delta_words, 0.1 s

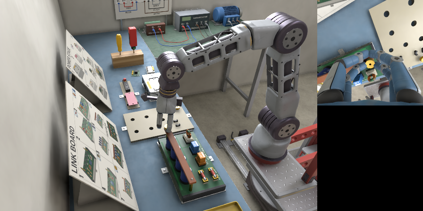R 21 617 662, -6 100 0, 8 0 100, 0, tips 18 -8 140, 18 3 139, -18 16 146, -18 -16 146. Base. Camera 715, 0 62 79, 100 0 0

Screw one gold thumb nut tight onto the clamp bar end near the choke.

R left 1 away 8 cw 29 open 8t500492503i500511505m500490497r500509497 B500500500
